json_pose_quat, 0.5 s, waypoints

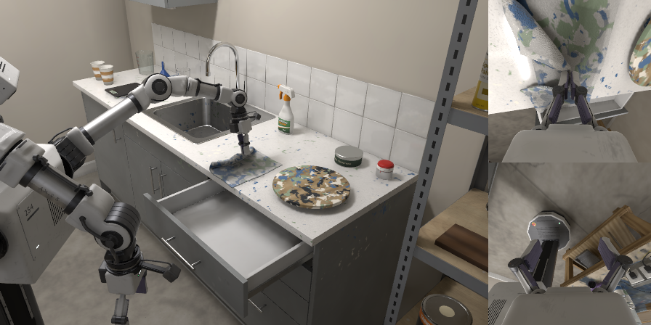R 471 -283 1059, -1 0 -100, 0 -100 0, 96. L 621 607 977, 18 -17 -97, 71 -66 24, 3. Camera 754 -840 1727, -8 87 -48, 100 9 -1
{"right": {"position": [0.471, -0.283, 1.059], "rotation": [0.001, 1.000, 0.000, -0.005], "gripper": 0.096}, "left": {"position": [0.621, 0.607, 0.977], "rotation": [0.112, 0.910, 0.395, 0.048], "gripper": 0.003}}

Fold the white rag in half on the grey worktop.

{"right": {"rotation": [0.000, 1.000, -0.001, -0.005]}, "left": {"position": [0.671, 0.560, 0.951], "rotation": [0.118, 0.909, 0.396, 0.051], "gripper": 0.005}}
